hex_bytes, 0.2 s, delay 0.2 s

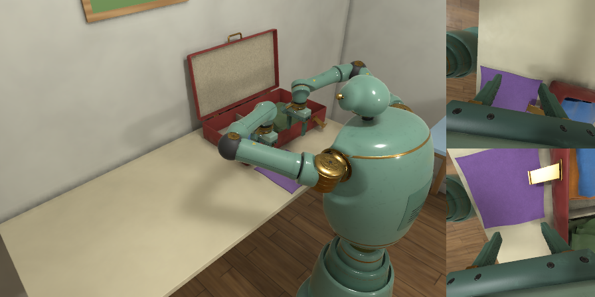R 307 852 1347, -1 100 1, -66 -1 75, 73. L 137 861 1177, -2 100 0, -66 -1 75, 69. Base. Camera 1037, -2 57 82, 100 4 0

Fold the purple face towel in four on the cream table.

7D87C482680980A8005D175C7F4804800800800609800800800
